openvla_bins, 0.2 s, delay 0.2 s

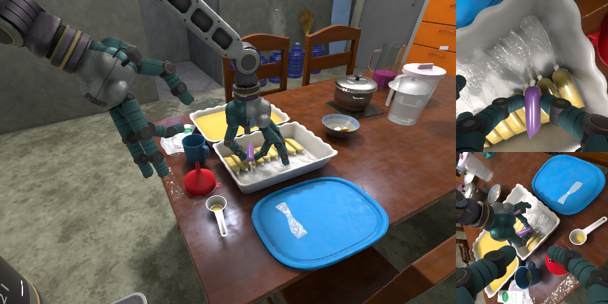R -124 -102 622, 69 36 63, -20 93 -31, 54, tips 0 -43 232, 37 164 207, 0 40 235, -37 164 207. L 83 8 910, 10 80 60, -99 3 13, 22, tips 0 27 231, 37 -125 231, 0 -22 233, -37 -125 232. Camera 619, -3 -80 -60

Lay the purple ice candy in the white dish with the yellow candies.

128 128 128 128 128 128 69 128 128 128 128 128 128 128 128 128 128 128 128 128 131 130 128 128 128 9 128 128 128 128 128 128 128 128 128 128 128 128
